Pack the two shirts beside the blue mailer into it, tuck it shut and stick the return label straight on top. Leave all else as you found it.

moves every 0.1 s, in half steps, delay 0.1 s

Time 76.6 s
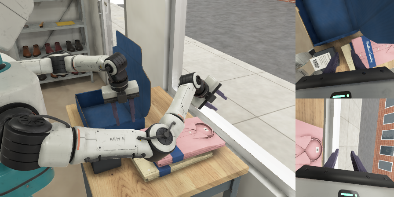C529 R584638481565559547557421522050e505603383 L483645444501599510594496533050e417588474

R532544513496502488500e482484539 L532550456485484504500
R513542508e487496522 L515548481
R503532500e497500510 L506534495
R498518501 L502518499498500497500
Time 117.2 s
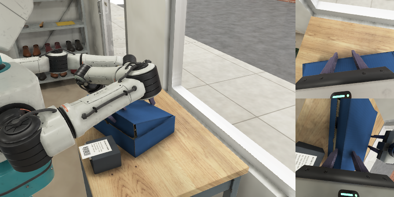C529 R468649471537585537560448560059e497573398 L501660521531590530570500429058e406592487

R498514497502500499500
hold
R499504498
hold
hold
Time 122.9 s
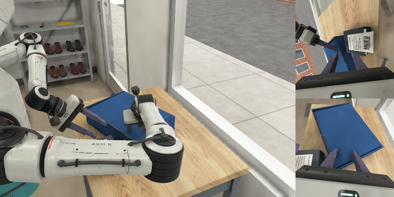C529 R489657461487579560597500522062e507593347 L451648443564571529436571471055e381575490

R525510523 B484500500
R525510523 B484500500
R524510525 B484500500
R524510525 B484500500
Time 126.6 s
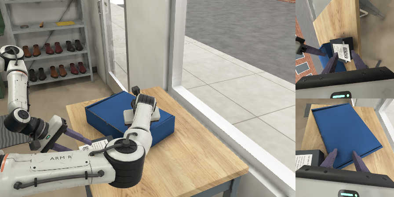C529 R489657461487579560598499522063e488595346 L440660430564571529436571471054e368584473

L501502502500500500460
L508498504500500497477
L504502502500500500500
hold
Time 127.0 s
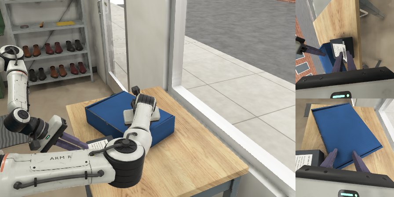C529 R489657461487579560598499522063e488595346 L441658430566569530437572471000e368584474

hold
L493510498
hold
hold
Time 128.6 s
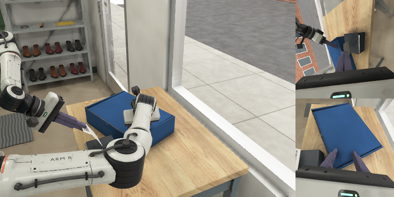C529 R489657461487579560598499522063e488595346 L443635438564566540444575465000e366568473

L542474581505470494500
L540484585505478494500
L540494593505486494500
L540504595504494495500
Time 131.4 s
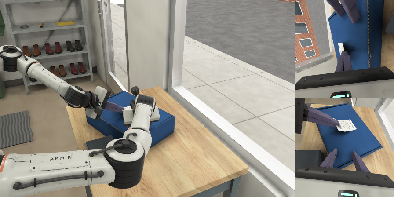C529 R489657461488579560598498522063e488595346 L470653488558558557458581459000e366585474

hold
L500502500
hold
L500502500498500501514
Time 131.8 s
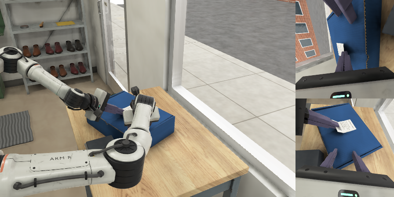C529 R489657461488579560598498522063e488595346 L470654488558558557458581459000e366585474

hold
hold
hold
hold
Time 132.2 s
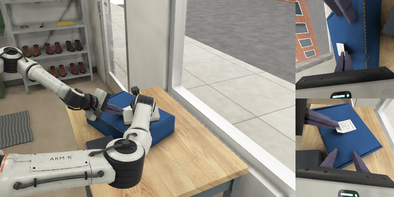C529 R489657461488579560598498522063e488595346 L470654488558559557458581459014e366585474

hold
hold
hold
L500500500
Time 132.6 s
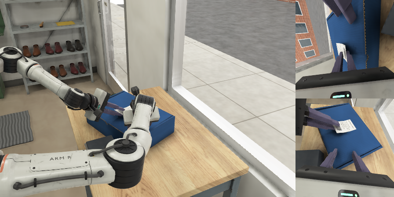C529 R489657461488579561598498522063e488595346 L470654488558559557458581459014e366585474

L494498495
L486494485497500502500
Re497506502 L483482480494500505500e492472503
L485470484492500509500e492460503
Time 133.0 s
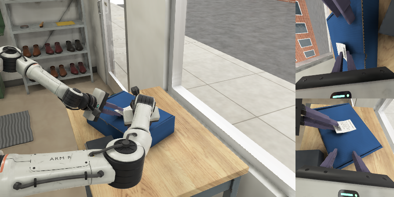C529 R489657461488579560598498522063e488595346 L467652485557560556457580457014e365582475

L507470510491500512500
L536476538488500511500
L559488558492500509500
L570500565494500505500
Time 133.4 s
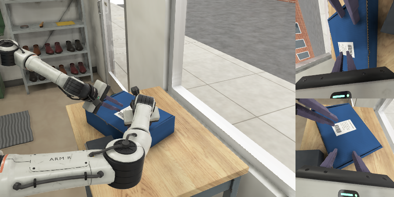C529 R489657461488579561598498522063e488596346 L473646491552569551451573452014e368578473

L568518566495500504500
L563532563
L547540545
L527542525
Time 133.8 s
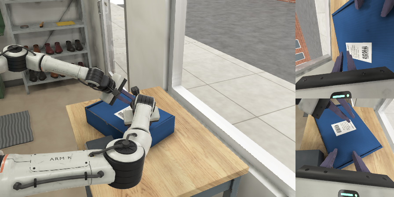C529 R489657461488579561598498522063e488596346 L486651503550571549450570450014e379585465

L506532508500500500500
L488522491
L473514475498500504500
L461516462495500506500
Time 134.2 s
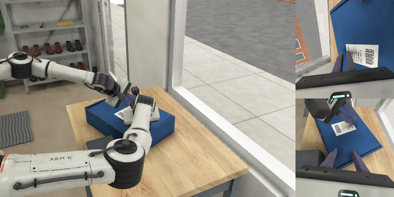C529 R489657461488579561598498522063e488596346 L485654503551571550450571450013e379586466

L456516455493500508500
L453516455492500509500
L452516453492500509500
L455512454493500508500
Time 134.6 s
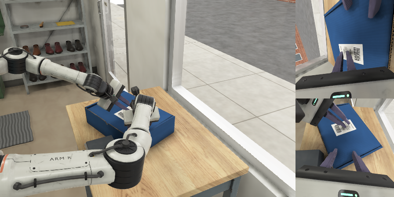C529 R489657461488579561598499522063e488596346 L477655494547574547447567448013e372583471

L461498462492500509500
L471484472492500506500e484474509
L484472485495500504500
L493474490496500505500
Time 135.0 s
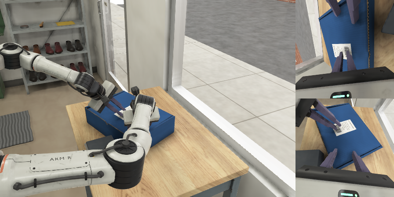C529 R489657461488579561598498522063e488596346 L469653487544579543444562445014e369578473

L498486497
hold
hold
hold
hold
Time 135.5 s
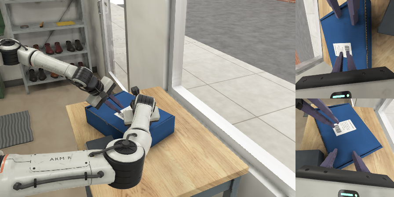C529 R489657461488579561598498522063e488596346 L468650486543580542443560444014e369577473

L501504502
L501506502
hold
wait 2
R497498492497500502507 L492490503500500500540
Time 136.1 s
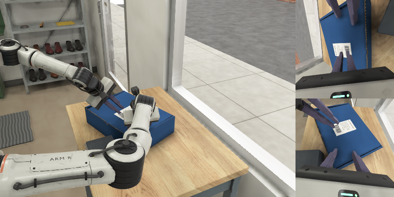C529 R489657461488579561598498522063e488596346 L468650486543580542443560444014e369577473

R498480484 L482474506500500500540
R498454474 L469458509500500500540
R499430468 L460446510500500500540
R496426465 L458444511500500500529
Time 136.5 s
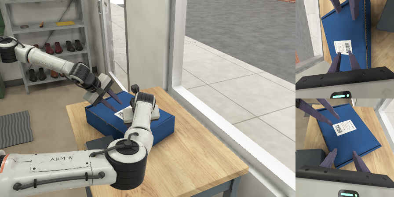C529 R489650457487579560598499522070e490591341 L463644488543580542443560444052e362572476

R497430467 L458446511
R498444474 L466456508
R498458481 L476468505
R497480490 L488486504
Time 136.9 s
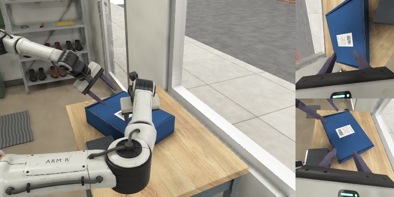C529 R488636450487579560598500522070e492586335 L455633490543580542443560444071e354567478

L497496502
hold
hold
R500500500
hold
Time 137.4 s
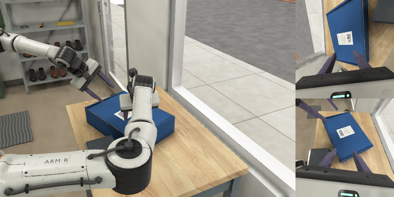C529 R488635449487579559598500522070e492585334 L454631490543580542443560444071e353567479

L500500500
L499498498
hold
hold
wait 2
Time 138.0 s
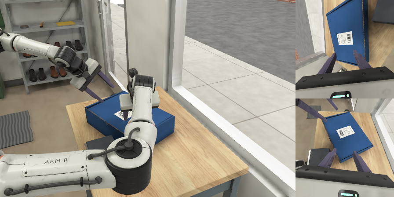C529 R488635449487579559598500522070e492585334 L454631490543580542443560444071e353567479

hold
hold
hold
hold
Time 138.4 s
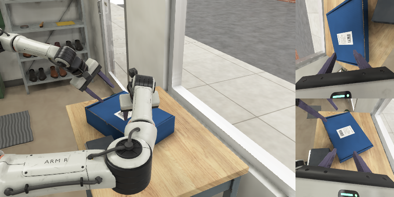C529 R488635449487579559598500522070e492585334 L454631490543580542443560444071e353567479

hold
hold
hold
hold
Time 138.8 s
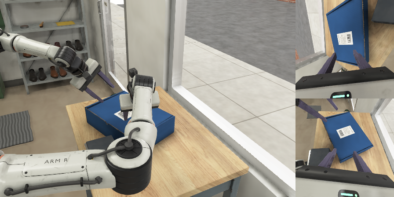C529 R488635449487579559598500522070e492585334 L454631490543580542443560444071e353567479

done
